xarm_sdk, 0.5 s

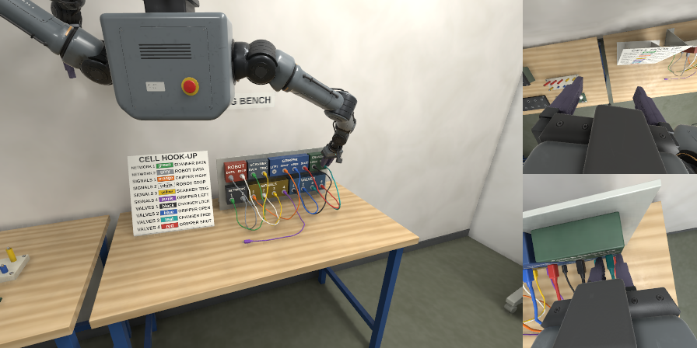R 531 -585 216, 50 18 -85, 34 -94 -1, 23. L 243 438 685, 10 -1 -99, 2 -100 2, 94. Base. Camera -850 -263 714, 93 2 -38, 2 -100 0
right.set_servo_cartesian([530.6, -585.3, 215.9, -179.7, -32.0, 19.7])
right.set_gripper_position(205)
left.set_servo_cartesian([242.7, 438.2, 684.7, 179.1, -5.9, 1.0])
left.set_gripper_position(850)
base.move(0.0, 0.0, 0.0)

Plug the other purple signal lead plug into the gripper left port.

right.set_servo_cartesian([467.6, -558.3, 253.1, -179.9, -32.0, 28.1])
left.set_servo_cartesian([242.6, 438.0, 684.6, 179.0, -5.9, 1.0])
base.move(-0.1, 0.0, 0.0)
